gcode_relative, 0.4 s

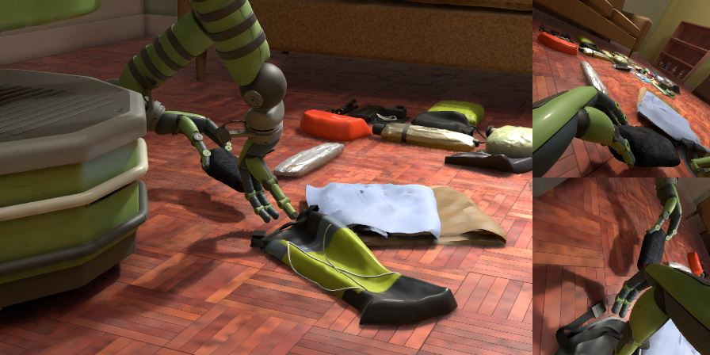R 426 326 41, 36 2 -93, -69 69 -24, 57, tips 3 -22 141, 23 50 144, 6 50 144. L 240 499 73, 76 -37 -53, -43 -90 0, 32, tips 12 -10 146, 24 -56 145, 6 -57 146. Camera 948 -1071 552, -34 89 -29, 93 37 3

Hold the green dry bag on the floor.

T1 G91 G1 X12.8 Y34.1 Z-4.4 A3.2 B-9.1 C-7.9 S58.1
T2 G91 G1 X-15.2 Y11.9 Z-0.4 A-0.1 B0.1 C0.8 S16.6
